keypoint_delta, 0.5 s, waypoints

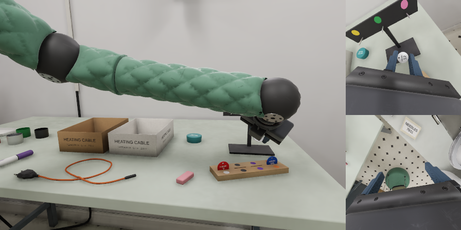R 263 10 150, 0 100 0, 66 0 -75, 110. L 243 184 587, 19 59 78, 71 47 -53, 29. Camera 253, -1 20 98, 100 3 0

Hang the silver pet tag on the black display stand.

R500500500500500500500500500 L488496493505488509534473508
